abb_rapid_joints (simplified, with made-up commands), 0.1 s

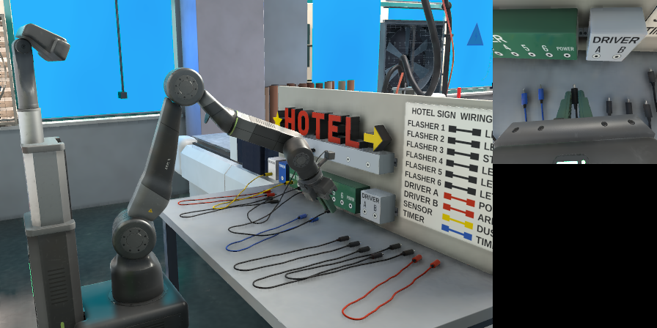R joints 12 28 83 19 37 -31, 633 -139 938, 57 8 -82, 13 -99 0, 12. Torso joints 337. Base. Camera -210 -1261 1383, 44 87 -21, 89 -45 -2
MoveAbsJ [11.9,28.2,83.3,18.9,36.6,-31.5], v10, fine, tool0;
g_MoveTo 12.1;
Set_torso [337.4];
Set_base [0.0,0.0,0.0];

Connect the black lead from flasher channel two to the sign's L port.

MoveAbsJ [9.4,25.6,79.9,13.0,41.3,-21.9], v300, fine, tool0;
g_MoveTo 0.1;
Set_base [0.1,0.0,0.0];
